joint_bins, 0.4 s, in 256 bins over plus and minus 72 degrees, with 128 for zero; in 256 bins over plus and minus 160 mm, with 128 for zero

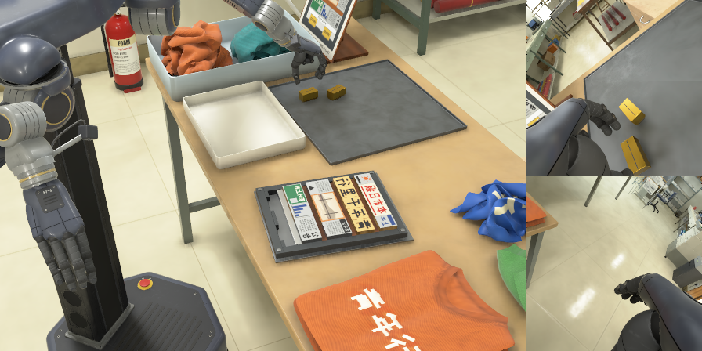R joints 106 69 -53 128 66 -104 37, 302 -439 266, 0 0 -100, 82 -57 0, 96, tips 15 -12 123, 21 106 124, 4 106 125, -13 107 122, -28 104 102. L joints 106 98 -122 101 49 -37 73, 319 584 77, 0 0 -100, -63 -77 0, 53, tips 15 -13 124, 24 -81 126, 7 -81 126, -10 -41 66, -22 -39 60. Torso joints 555. Base. Camera 962 -1084 1063, -35 72 -60, 91 41 -4

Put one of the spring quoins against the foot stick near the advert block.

128 128 128 128 128 128 128 255 128 128 128 128 128 128 128 128 128 128 128 128 128 128 128 128 116 126 123 115 126 132 167 128 132 128 128 124 128 128 124 128 128 128 128 128 128 128 128 128 128 128
